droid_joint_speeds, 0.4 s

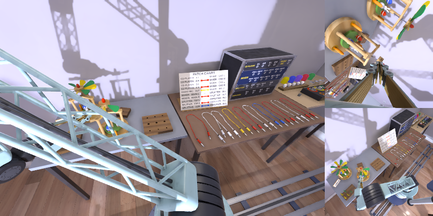R joints -30 45 121 -72 88 47, 670 -2 252, 23 -97 -11, 50 2 86, 1. Torso joints 42. Base. Camera 33 143 722, 48 -60 -64, -78 -62 0

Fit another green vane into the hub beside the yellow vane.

[-0.09, -0.11, 0.61, -0.57, -0.17, 0.48, 1.00, 0.000, 0.000, 0.000, 0.000]
